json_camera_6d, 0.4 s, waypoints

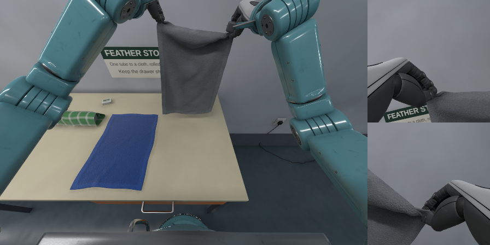R 168 -309 429, -11 2 99, 9 -100 3, 0, tips 14 43 122, 21 58 126, 4 56 124. L -75 -337 398, 33 -2 94, 27 96 -7, 0, tips 12 -47 121, 21 -50 124, 5 -56 125. Base. Head 0 49. Camera 1373, 0 -66 -75
{"right": {"position": [0.168, -0.309, 0.429], "rotation": [-0.990, -0.096, -0.106, 0.093, -0.995, 0.032], "gripper": 0.000, "thumb": [0.014, 0.043, 0.122], "index": [0.021, 0.058, 0.126], "middle": [0.004, 0.056, 0.124]}, "left": {"position": [-0.075, -0.337, 0.398], "rotation": [0.906, -0.275, -0.322, 0.268, 0.961, -0.069], "gripper": 0.000, "thumb": [0.012, -0.047, 0.121], "index": [0.021, -0.050, 0.124], "middle": [0.005, -0.056, 0.125]}, "base": [0.000, 0.000, 0.000], "head": [0.002, 0.851]}

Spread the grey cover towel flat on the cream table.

{"right": {"position": [0.172, -0.327, 0.460], "rotation": [-0.990, -0.095, -0.107, 0.093, -0.995, 0.022], "gripper": 0.000, "thumb": [0.019, 0.069, 0.109], "index": [0.020, 0.036, 0.115], "middle": [0.005, 0.048, 0.120]}, "left": {"position": [-0.073, -0.358, 0.426], "rotation": [0.906, -0.281, -0.317, 0.274, 0.959, -0.067], "gripper": 0.000, "thumb": [0.019, -0.069, 0.109], "index": [0.020, -0.036, 0.116], "middle": [0.005, -0.045, 0.120]}, "base": [0.000, 0.000, 0.000], "head": [0.003, 0.851]}
